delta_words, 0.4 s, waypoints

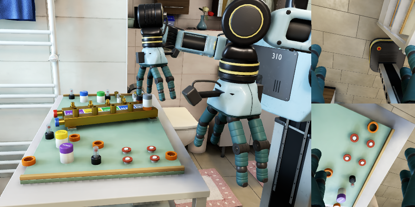R 7 223 789, 9 99 -10, 53 -14 -84, 112, tips 19 -66 131, 19 66 131, -19 66 131, -19 -66 131. L 131 225 420, 0 100 0, -36 0 93, 112, tips 19 66 131, 19 -66 131, -19 -66 131, -19 66 131. Base. Camera 432, 1 31 95, 100 -4 0

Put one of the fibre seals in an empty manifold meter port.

R left 4 down 7 tipaway 6 cw 3 tipleft 5t500500500i500500500m500500500r500500500 L right 0 B500500500
